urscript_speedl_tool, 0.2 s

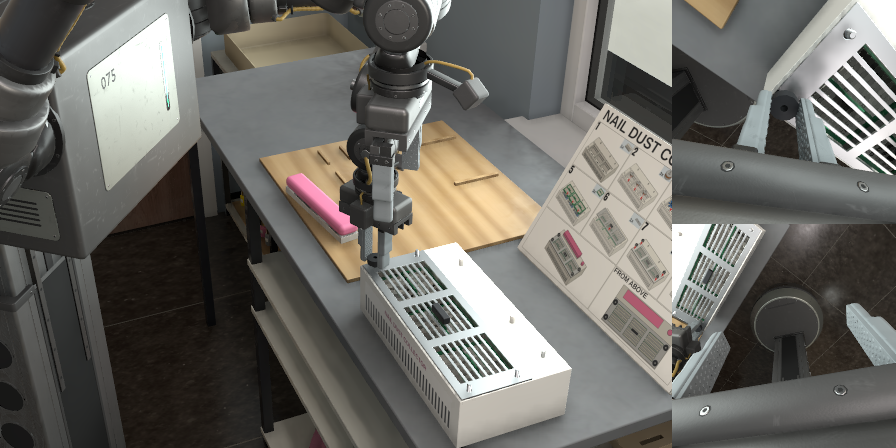R 63 553 942, 0 100 0, -31 0 -95, 110. L 50 873 1259, 0 100 0, 76 0 -65, 24. Base. Camera 988, -1 54 84, 100 1 0

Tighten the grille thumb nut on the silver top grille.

speedl(in_tool([0.000, 0.000, 0.000, 0.00, 0.00, 0.00]), a=5) # right
rq_move(0) # right
speedl(in_tool([-0.001, -0.002, 0.001, 0.00, 0.01, 2.00]), a=5) # left
rq_move(222) # left
set_base([0.000, 0.000, 0.00])
